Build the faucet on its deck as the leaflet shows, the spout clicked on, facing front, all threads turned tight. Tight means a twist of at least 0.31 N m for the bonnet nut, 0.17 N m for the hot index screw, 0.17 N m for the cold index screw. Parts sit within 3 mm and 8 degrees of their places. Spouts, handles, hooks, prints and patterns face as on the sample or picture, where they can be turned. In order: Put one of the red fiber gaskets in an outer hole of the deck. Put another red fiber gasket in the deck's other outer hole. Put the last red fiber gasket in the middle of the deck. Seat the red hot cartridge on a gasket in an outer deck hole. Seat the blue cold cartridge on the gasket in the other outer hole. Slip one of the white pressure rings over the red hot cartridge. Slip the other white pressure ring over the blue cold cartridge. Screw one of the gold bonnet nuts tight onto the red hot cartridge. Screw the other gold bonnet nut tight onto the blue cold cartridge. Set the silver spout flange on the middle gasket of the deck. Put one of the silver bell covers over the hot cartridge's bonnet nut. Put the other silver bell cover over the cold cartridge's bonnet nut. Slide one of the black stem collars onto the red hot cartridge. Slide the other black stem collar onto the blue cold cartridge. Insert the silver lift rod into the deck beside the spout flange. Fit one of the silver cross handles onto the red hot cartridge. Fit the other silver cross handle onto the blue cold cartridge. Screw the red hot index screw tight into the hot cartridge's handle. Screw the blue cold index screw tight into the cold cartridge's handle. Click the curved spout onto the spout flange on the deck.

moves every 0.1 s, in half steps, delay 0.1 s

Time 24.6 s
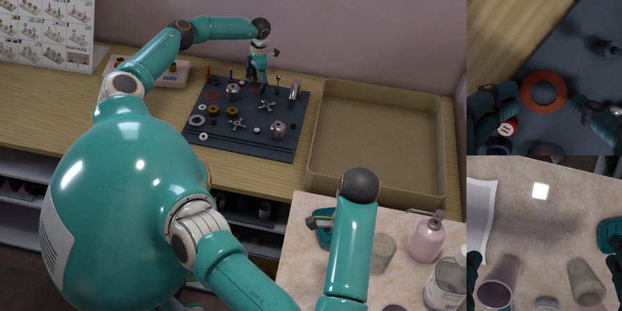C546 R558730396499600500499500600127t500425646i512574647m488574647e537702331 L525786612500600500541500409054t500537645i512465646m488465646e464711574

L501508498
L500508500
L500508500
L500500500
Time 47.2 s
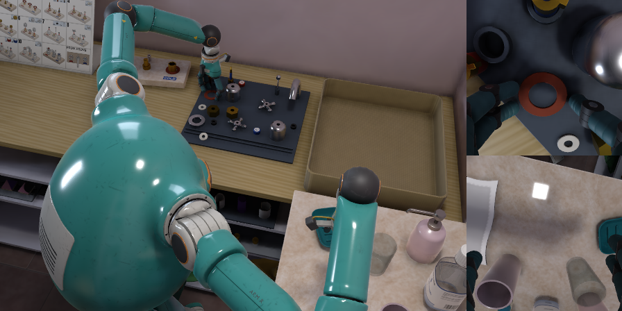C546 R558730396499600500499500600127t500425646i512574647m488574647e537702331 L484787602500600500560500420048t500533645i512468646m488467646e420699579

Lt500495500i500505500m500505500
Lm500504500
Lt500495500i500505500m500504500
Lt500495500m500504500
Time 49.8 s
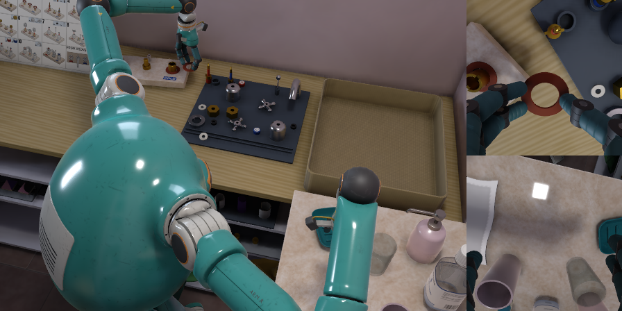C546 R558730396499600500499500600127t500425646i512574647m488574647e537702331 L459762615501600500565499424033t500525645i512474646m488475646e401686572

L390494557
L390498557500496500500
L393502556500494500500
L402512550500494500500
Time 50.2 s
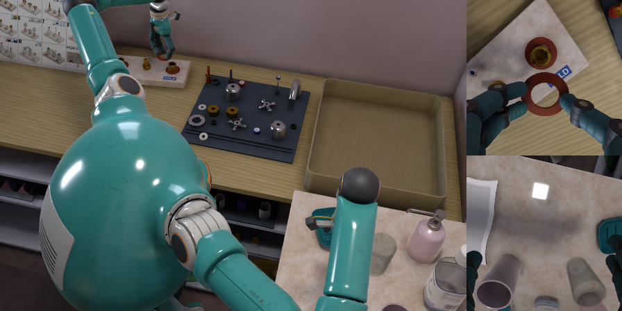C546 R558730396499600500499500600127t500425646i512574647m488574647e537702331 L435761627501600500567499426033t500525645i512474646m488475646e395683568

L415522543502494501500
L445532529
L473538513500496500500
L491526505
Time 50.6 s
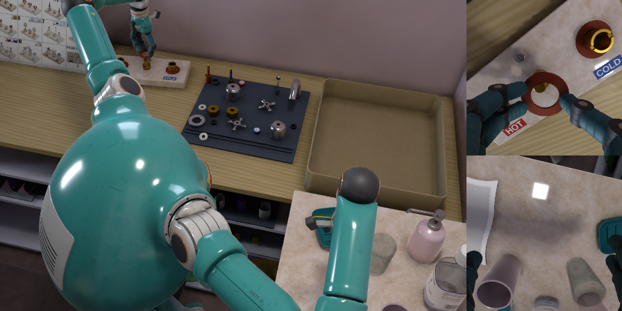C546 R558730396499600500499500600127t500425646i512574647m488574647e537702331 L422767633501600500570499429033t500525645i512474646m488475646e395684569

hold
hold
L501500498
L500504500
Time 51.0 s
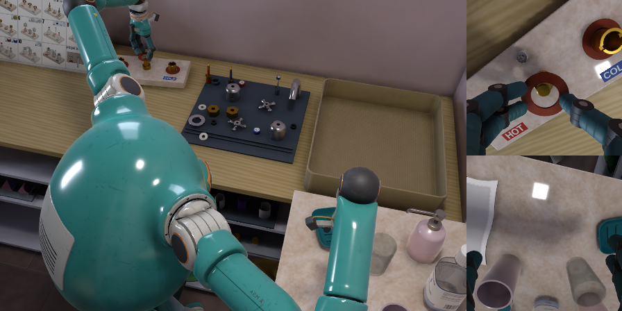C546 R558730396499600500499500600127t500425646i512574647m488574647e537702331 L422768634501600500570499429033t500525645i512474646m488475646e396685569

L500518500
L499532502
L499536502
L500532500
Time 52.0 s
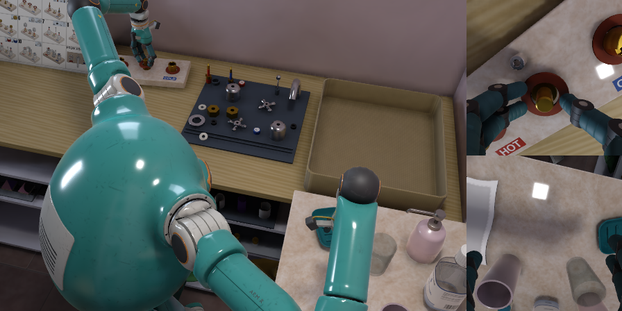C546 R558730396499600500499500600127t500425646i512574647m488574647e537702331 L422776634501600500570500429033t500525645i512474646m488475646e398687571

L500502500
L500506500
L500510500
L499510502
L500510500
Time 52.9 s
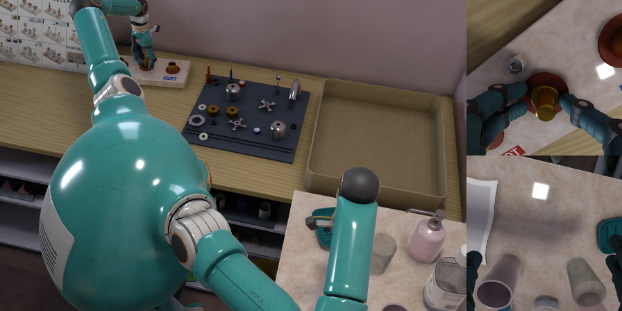C546 R558730396499600500499500600127t500425646i512574647m488574647e537702331 L422780634501600500570500429033t500525645i512474646m488475646e399689572

L500510500
L500500500
hold
L500500500
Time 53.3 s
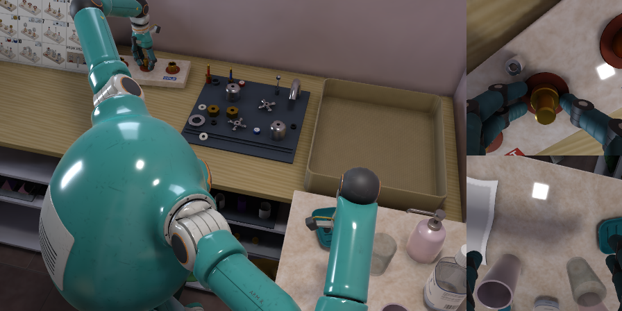C546 R558730396499600500499500600127t500425646i512574647m488574647e537702331 L422780634500600500570500429033t500525645i512475646m488475646e399689572

hold
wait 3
Lt500494498i500505499m500504499
Lt500500499i500500499m500499500
Lt500505500i500496500m500495500
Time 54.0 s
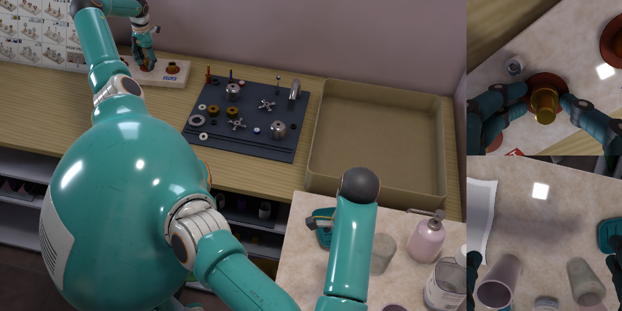C546 R558730396499600500499500600127t500425646i512574647m488574647e537702331 L422780634501600500570500429033t500525645i512475646m488475646e399689572

Lt500507500i500495500
Lm500495500
hold
Lt500501500m500499500
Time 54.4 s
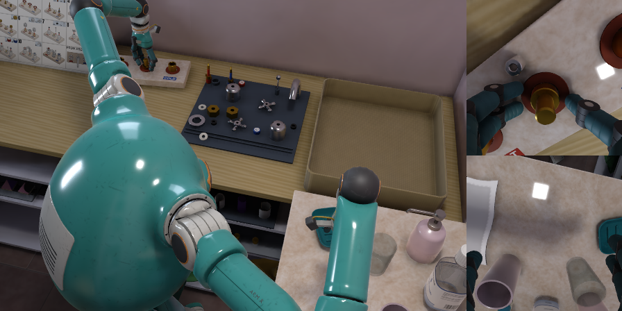C546 R558730396499600500499500600127t500425646i512574647m488574647e537702331 L422780634501600500570500429045t500532645i512470646m488470646e399689572

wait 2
L500478500
L503454499500496500500t500496500i500504500m500504500
L515432495500480500500
L531422493502460501500t500496500i500505500m500505500
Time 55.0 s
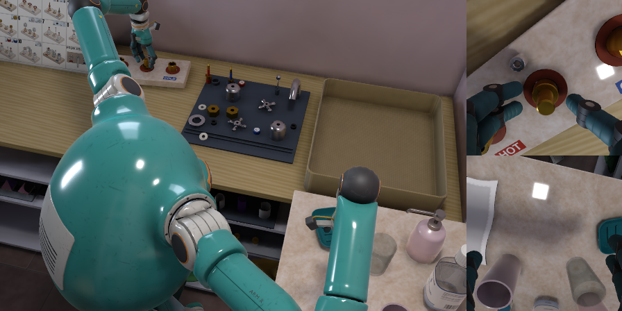C546 R558730396499600500499500600127t500425646i512574647m488574647e537702331 L423774634501600500572500431042t500530645i512471646m488471646e397686570

L555424486502446501500t500500501i500500501m500500501
L579434481500438500500t500496500i500502500m500502500
L595452479501432498500t500497500i500502500m500502500
L605468476501426498500t500497499i500503499m500503499
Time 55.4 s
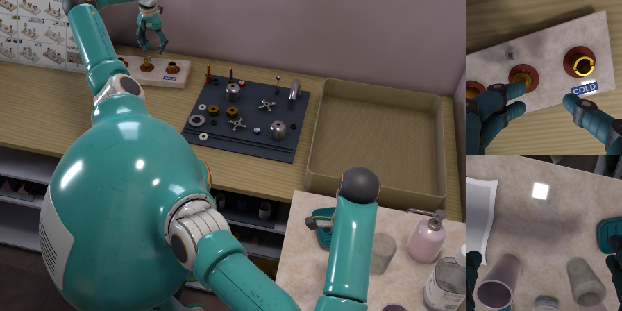C546 R558730396499600500499500600127t500425646i512574647m488574647e537702331 L436758631500600502594500466036t500527646i512474647m488474647e397684569

L608482475501424498500t500499500i500502500m500502500
L610490474501422498500i500501500
L610496474501422498500
L608502475501424498500
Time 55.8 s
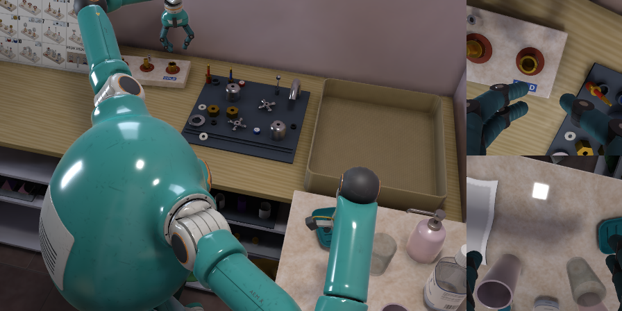C546 R558730396499600500499500600127t500425646i512574647m488574647e537702331 L460755625501600503598499522032t500525645i512476646m488476647e406689575

L596512477502428496500
L579524481502434496500e550522516
L550532488502442496500e533514509
L522534494501450498500e517508505
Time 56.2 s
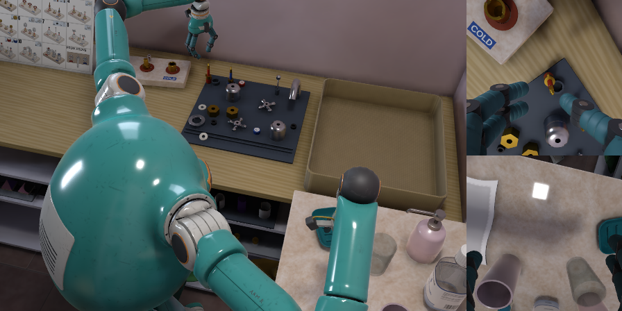C546 R558730396499600500499500600127t500425646i512574647m488574647e537702331 L479759621501600505574496567032t500525645i512476646m488476647e417694578

L505524498501470498500
hold
L497502501500498500500
hold
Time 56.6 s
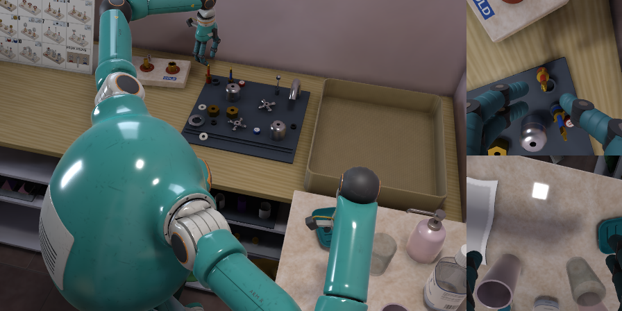C546 R558730396499600500499500600127t500425646i512574647m488574647e537702331 L481763620501600505561495579032t500525645i512476646m488476647e417695579

L500502500
L501518503
L501536507
L502548505
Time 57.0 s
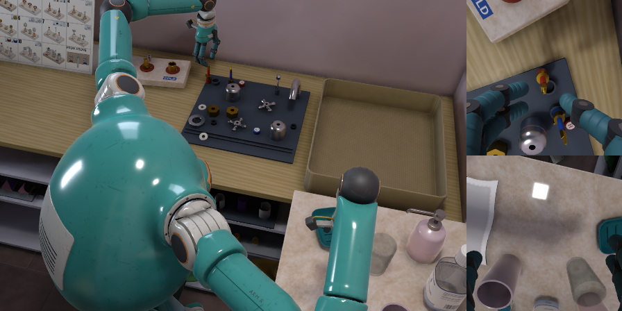C546 R558730396499600500499500600127t500425646i512574647m488574647e537702331 L481766621501600505561495579032t500525645i512476646m488476647e418696579

L502552501
L500554500
L500552500498498499500
L500546500
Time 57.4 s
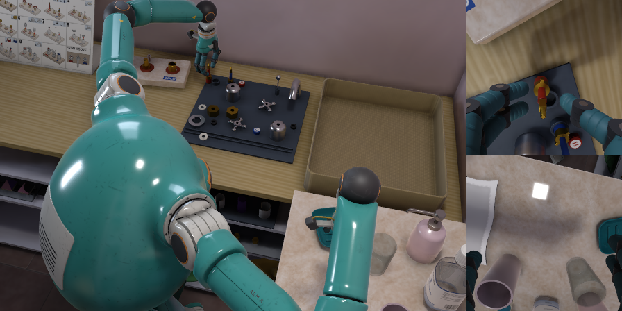C546 R558730396499600500499500600127t500425646i512574647m488574647e537702331 L481778621501600505560496580032t500525645i512476646m488476647e420700580

L500536500
L500520500
hold
L500500500
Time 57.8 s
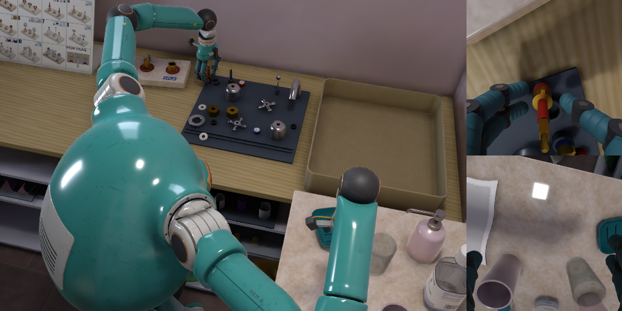C546 R558730396499600500499500600127t500425646i512574647m488574647e537702331 L481783621501600504560496580032t500525645i512476646m488476647e421702580

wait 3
L501498498t500496500i500504500m500504500
Lt500495500i500505500m500505500
Lt500495500m500505500
Lt500495500i500505500m500505500
Lt500495500i500505500m500505500
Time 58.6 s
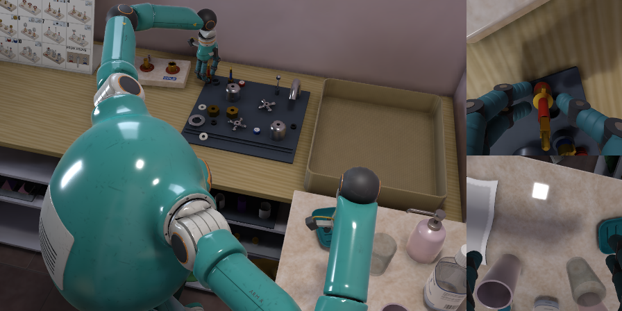C546 R558730396499600500499500600127t500425646i512574647m488574647e537702331 L481782621501600504560496580022t500520645i512481646m488481647e421702580

Lt500495500m500505500
Lt500495500i500505500m500505500
Lt500495500i500505500m500505500
Lt500499500i500501500m500501500
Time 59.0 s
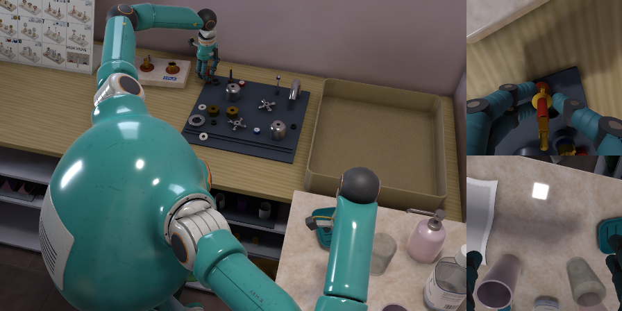C546 R558730396499600500499500600127t500425646i512574647m488574647e537702331 L481782621501600504560496580013t500515646i512485647m488485647e421702580

Lt500489495i500508497m500508497
Lt500478488i500516492m500516492
Lt500471483i500522489m500522489
Lt500473485
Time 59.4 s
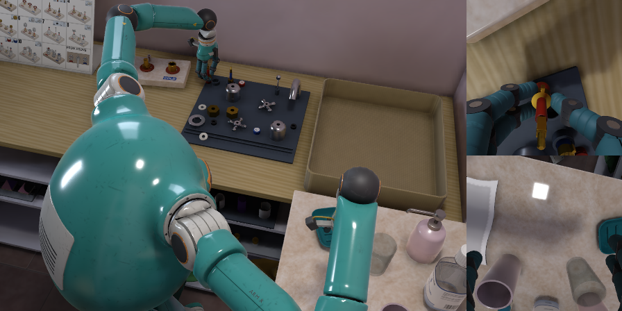C546 R558730396499600500499500600127t500425646i512574647m488574647e537702331 L481782621501600504560496580010t500513645i512486647m488487646e421702580

Li500522489
hold
hold
L498474499
L496448500
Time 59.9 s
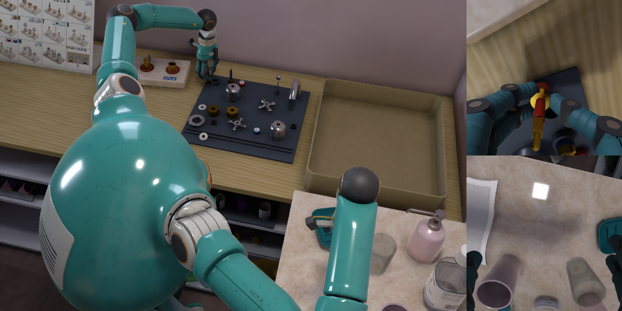C546 R558730396499600500499500600127t500425646i512574647m488574647e537702331 L481782621501600504560496580008t500512644i512486646m488488646e420701580

L479424509500494500500
L456414517500490500500
L428426529498486499500
L404450539496482500500
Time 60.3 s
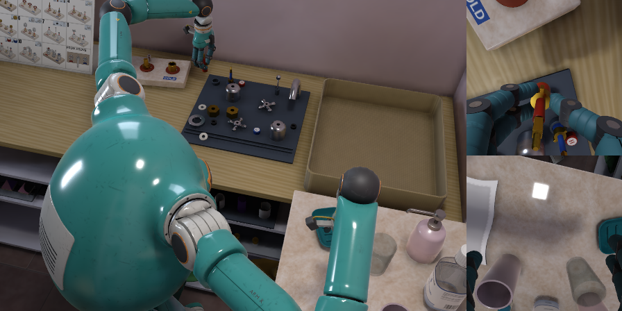C546 R558730396499600500499500600127t500425646i512574647m488574647e537702331 L474766623501600505556495583008t500512644i512486646m488488646e413694578

L399472541496480500500
L407486537497482501500
L427496531497484501500
L448498522498486499500
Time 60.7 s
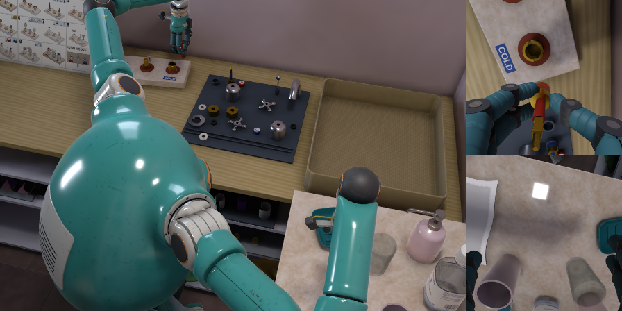C546 R558730396499600500499500600127t500425646i512574647m488574647e537702331 L454760632501600502544498590008t500512644i512486646m488488646e405690575

L472500510500492500500
hold
L500500500
hold
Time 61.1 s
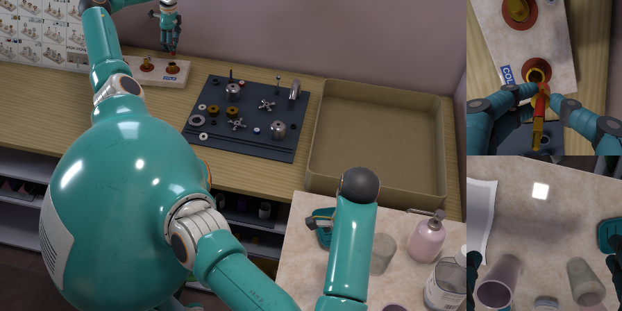C546 R558730396499600500499500600127t500425646i512574647m488574647e537702331 L449760634501600502539498592008t500512644i512486646m488488646e404689574

B500500501
B500501511
B501503529
B502505545
B502506551
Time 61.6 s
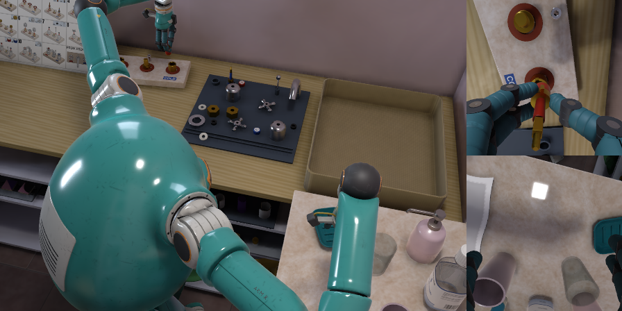C546 R561730403499600500493499600127t500425646i512574647m488574647e545702340 L437760634500600502534498594008t500512644i512486646m488488646e394689572

B501505547
B501503535
B500501516
Lt500475486i500523489
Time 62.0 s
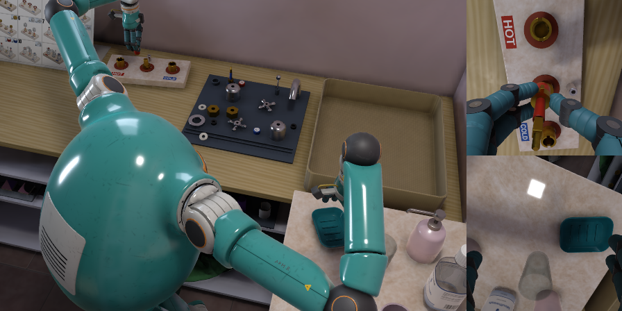C546 R563730420499600500481500598127t500425646i512574647m488574647e555702352 L412760634500600502522498598008t500512644i512486646m488488646e380689567

hold
hold
hold
hold
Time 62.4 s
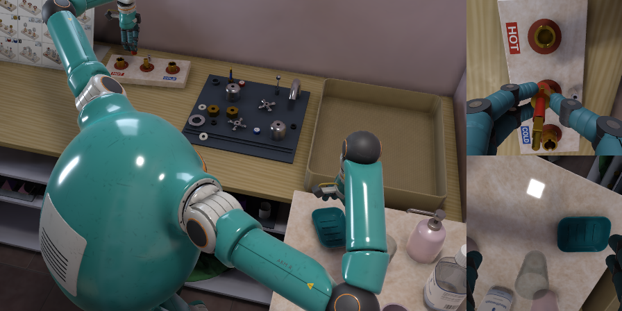C546 R563730419499600500481500598127t500425646i512574647m488574647e554702352 L413760634500600502522498597008t500512644i512486646m488488646e380689567

L479500504500496500500
L458500509502492501500
L439504512502490501500
L435512512503490499500
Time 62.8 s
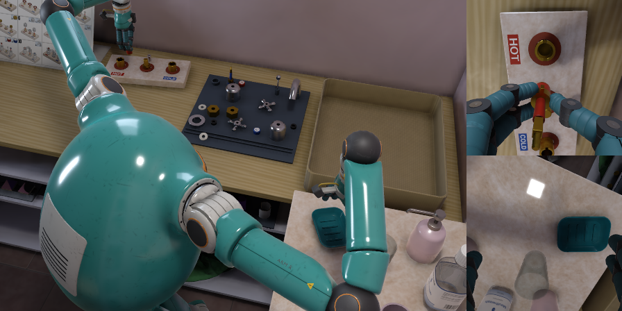C546 R563730419499600500481500598127t500425646i512574647m488574647e554702352 L405761635500600503518497598008t500512644i512486646m488488646e379689566

L451524508503490499500
L476528505502492501500
L492520503
hold
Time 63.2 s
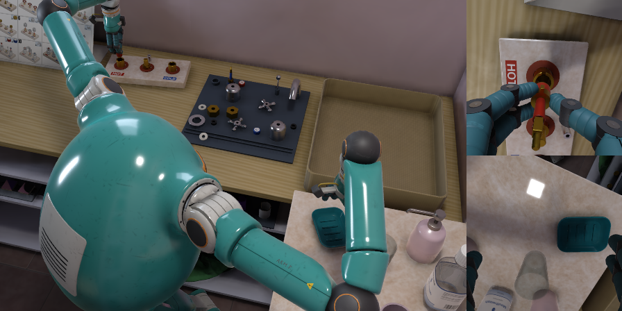C546 R564730419499600500481500598127t500425646i512574647m488574647e554702352 L398766637500600504512496599008t500512644i512486646m488488646e378689566

hold
hold
hold
L501504503495492502500
L501508507488486502500
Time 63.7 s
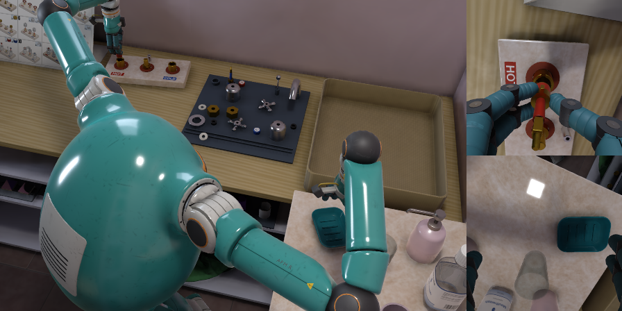C546 R563730419499600500481500598127t500425646i512574647m488574647e554702352 L398766637499600503510498599008t500512644i512486646m488488646e378690566

L501512507491490501500
L501510503496496500500
L498504499497498501500
hold
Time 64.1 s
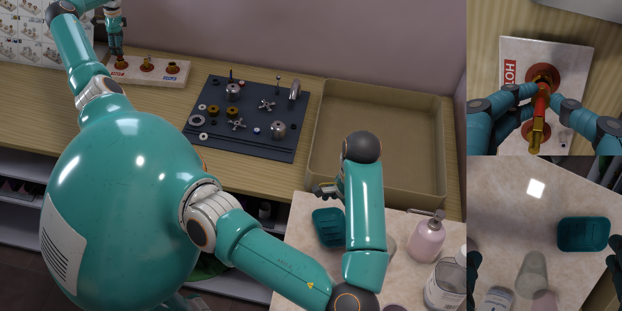C546 R563730419499600500481500598127t500425646i512574647m488574647e554702352 L398768638499600498505503600008t500512644i512486646m488488646e381693569

Lt500475487i500524488
hold
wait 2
L500500500500502500500
L500504500
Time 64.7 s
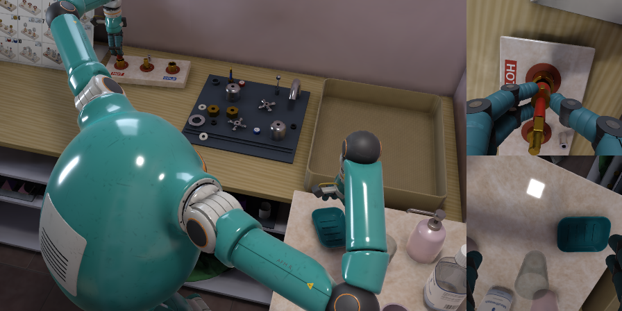C546 R563730419499600500481500598127t500425646i512574647m488574647e554702352 L398768638499600497505503600008t500512645i512486646m488488646e382693569

L500508500
L500508500
L498508499
L498510499
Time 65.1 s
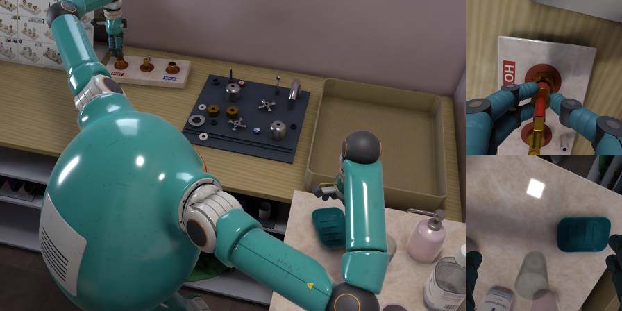C546 R563730419499600500481500598127t500425646i512574647m488574647e554702352 L398770638499600497506503600008t500512645i512486646m488488646e382694569

L500510500
L500510500
L500510500
L500512500
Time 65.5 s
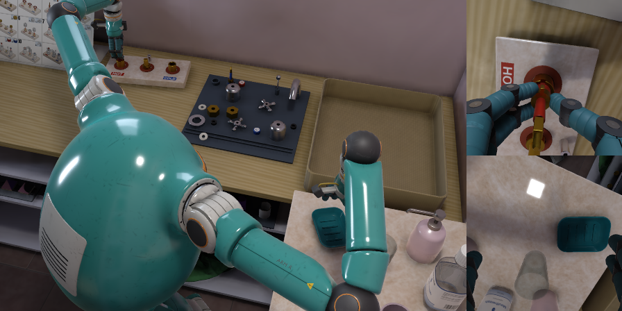C546 R564730419499600500481500598127t500425646i512574647m488574647e554702352 L398772638499600497506503600008t500512644i512486646m488488646e382695569

L500512500
L500512500
L500510500
L500508500
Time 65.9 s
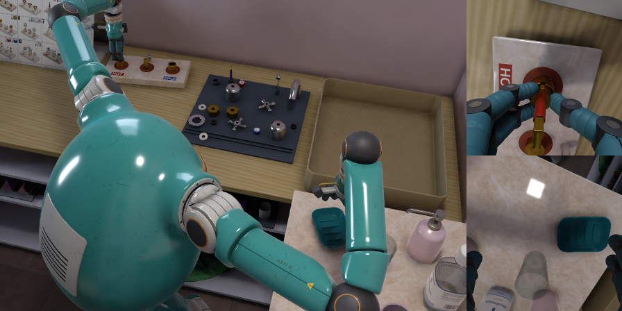C546 R564730419499600500481500598127t500425646i512574647m488574647e554702352 L398774638499600498506503600008t500512645i512486646m488488646e382696570

hold
hold
L499502502
hold
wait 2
